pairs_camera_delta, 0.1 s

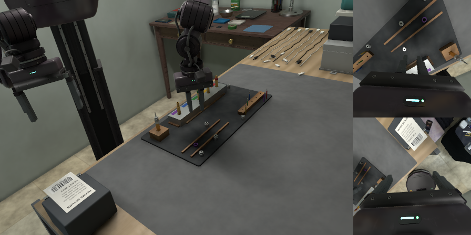R -303 -18 695, 24 88 42, -96 27 -1, 110. L 62 -33 884, 13 83 54, -98 18 -4, 25. Base. Camera 539, -13 -83 -54

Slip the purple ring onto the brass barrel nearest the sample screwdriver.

R: position x=+0 y=+0 z=+0 | L: position x=-2 y=+26 z=-21 rotation rx=-1.4 ry=-7.1 rz=-4.9 | base forward=+0 left=+0 turn_left=+0.0
